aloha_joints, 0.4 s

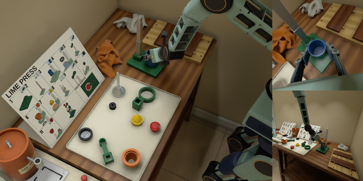R joints -22 55 -11 112 54 -27 -9, 618 -6 81, 59 -35 -73, -51 -86 -1, 56. Torso joints 416. Base. Camera 34 836 1100, 39 -48 -78, -77 -64 1
[-0.376, 0.953, -0.190, 1.948, 0.945, -0.477, -0.151, 0.41, 0.416, 0.000, 0.000, 0.000]

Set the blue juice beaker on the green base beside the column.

[-0.356, 0.973, -0.167, 1.938, 0.936, -0.497, -0.149, 0.38, 0.416, 0.000, 0.000, 0.000]
